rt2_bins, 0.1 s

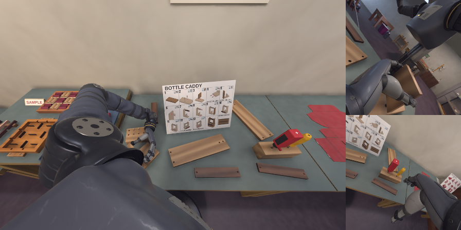R 471 -361 316, 0 0 -100, 88 48 0, 96, tips 15 -12 123, 21 106 124, 4 106 125, -13 107 122, -28 104 102. L 159 310 112, -100 -3 -4, -2 100 -2, 94, tips 18 11 123, 21 -97 125, 5 -98 125, -12 -98 122, -27 -88 109. Base. Head 40 51. Camera 108 48 647, 48 41 -77, 64 -77 0

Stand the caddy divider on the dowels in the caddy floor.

0 128 128 128 128 128 128 0 128 128 128 128 128 128 128 128 128 128 128 128 128 128 128 128 128 127 128 128 128 47 126 128 128 128 128 128 128 128 128 128 128 128 128 128 128 128 128 128 128 128
